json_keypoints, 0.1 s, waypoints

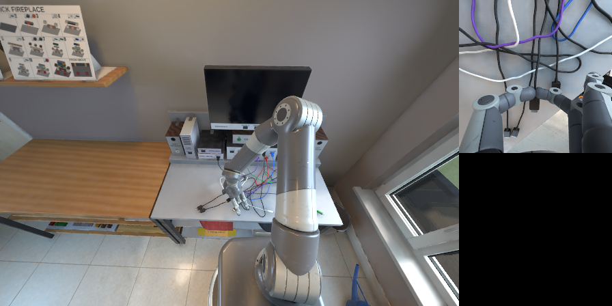R 451 116 49, 1 -3 -100, -83 -55 0, 0, tips 0 -12 158, 30 104 173, 0 9 161, -30 96 176. Base. Camera 19 153 920, 68 -3 -74, -4 -100 0
{"arm": {"points": [449.6, 118.6, 168.7, 459.2, 121.1, 48.7, 442.5, 110.0, 48.8], "thumb": [0.0, -12.2, 158.3], "index": [30.3, 104.1, 172.7], "middle": [0.0, 8.5, 160.9], "ring": [-30.3, 95.5, 175.7]}, "base": [0.0, 0.0, 0.000]}

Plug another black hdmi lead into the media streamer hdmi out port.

{"arm": {"points": [474.3, 170.8, 188.7, 483.0, 177.1, 68.7, 463.7, 172.2, 68.7], "thumb": [0.0, 1.3, 149.4], "index": [30.3, 108.4, 169.7], "middle": [0.0, -13.5, 145.8], "ring": [-30.3, 94.6, 176.2]}, "base": [0.6, 0.0, -0.001]}
